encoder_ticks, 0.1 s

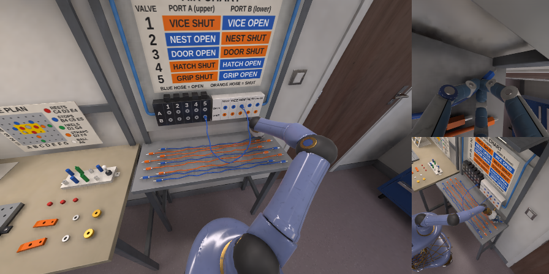R joints -122 -55 -125 86 -97 46 141, 669 -341 26, 50 -49 -71, -35 -87 35, 0, tips 0 -8 148, 4 2 147, -8 7 148. Torso joints 423. Base. Head -10 41. Camera 23 136 616, 74 -13 -66, -18 -98 0
658,1424,628,3023,939,2567,3652,0,0,-8,148,4,2,147,-8,7,148,423,0,0,2048,1933,2515

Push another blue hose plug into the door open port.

665,1439,641,3028,957,2574,3639,0,0,3,143,-5,-3,141,5,-2,141,423,0,0,2048,1933,2515
